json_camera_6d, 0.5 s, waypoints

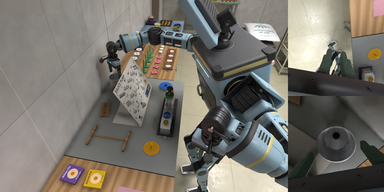R -215 -167 1406, 3 77 64, -63 -48 61, 110. L 226 235 706, 3 77 64, -82 -35 45, 20. Base. Camera 916, -3 -77 -64
{"right": {"position": [-0.215, -0.167, 1.406], "rotation": [-0.772, 0.421, -0.476, -0.635, -0.480, 0.606], "gripper": 0.110}, "left": {"position": [0.226, 0.235, 0.706], "rotation": [-0.573, 0.538, -0.619, -0.819, -0.351, 0.453], "gripper": 0.020}, "base": [0.000, 0.000, 0.000]}

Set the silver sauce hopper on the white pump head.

{"right": {"position": [-0.216, -0.134, 1.433], "rotation": [-0.772, 0.420, -0.477, -0.635, -0.481, 0.605], "gripper": 0.110}, "left": {"position": [0.226, 0.235, 0.706], "rotation": [-0.573, 0.538, -0.619, -0.819, -0.351, 0.454], "gripper": 0.020}, "base": [0.000, 0.000, 0.000]}
